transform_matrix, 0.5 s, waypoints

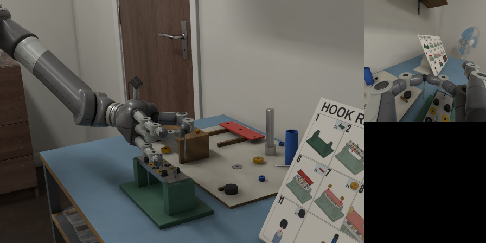R 533 -215 169, 43 -90 -7, -90 -43 0, 6, tips 0 -17 157, 30 97 176, 0 12 160, -30 107 171. Base. Camera -24 -1138 540, 49 82 -31, 85 -53 -5
matrix: 0.032 -0.903 0.429 0.533 -0.067 -0.430 -0.900 -0.215 0.997 0.000 -0.074 0.169; gripper: 0.006; thumb: 0.000 -0.017 0.157; index: 0.030 0.097 0.176; middle: 0.000 0.012 0.160; ring: -0.030 0.107 0.171
base: 0.000 0.000 0.000

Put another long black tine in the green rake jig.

matrix: 0.038 -0.902 0.430 0.502 -0.072 -0.432 -0.899 -0.180 0.997 0.003 -0.082 0.162; gripper: 0.000; thumb: 0.000 -0.014 0.156; middle: 0.000 0.007 0.157
base: 0.000 0.000 -0.001
